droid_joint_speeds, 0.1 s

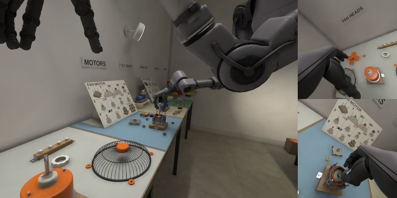R joints -27 36 116 -2 -63 61, 350 -464 130, 1 -2 -100, 81 -59 2, 22, tips 15 28 124, 22 63 125, 5 67 126, -12 41 58, -27 38 53. L joints 40 -20 98 -20 -101 -3, 602 157 394, 0 0 -100, -100 0 0, 96, tips 15 12 123, 26 -105 124, 5 -106 125, -16 -106 122, -40 -102 103. Torso joints 605. Base. Camera 468 399 360, -5 -98 -20, -100 4 5

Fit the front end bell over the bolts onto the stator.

[-0.02, 0.32, 0.24, 0.19, -0.26, 0.39, 0.77, 0.000, -0.018, -0.002, 0.005, 0.024, 0.005, 0.000, 0.018, 0.002, 0.001, -0.005, 0.018, 0.001, -0.005, 0.013, 0.01, 0.01, -0.01, 0.01, 0.00, 0.00, 0.00, 0.000, 0.000, 0.000, 0.000, 0.000, 0.000, 0.000, 0.000, 0.000, 0.000, 0.000, 0.000, 0.000, 0.000, 0.000, -0.002, 0.000, 0.000, 0.00]
